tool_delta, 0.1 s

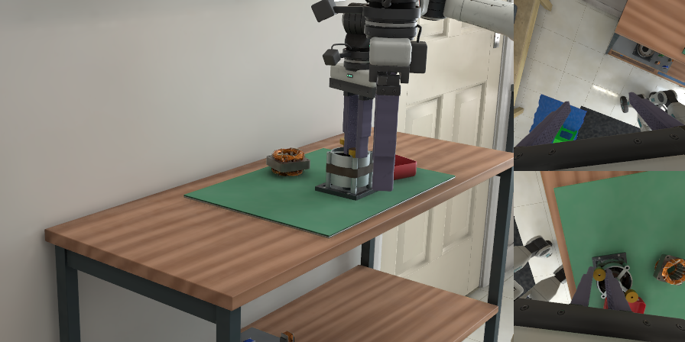R 206 439 1656, 0 100 0, -56 0 83, 25. L 166 299 1054, 0 100 0, 13 0 99, 128. Base. Camera 1343, 0 28 96, 100 -2 0

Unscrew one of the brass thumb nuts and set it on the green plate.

R500501500500500490515 L500500500 B500500500
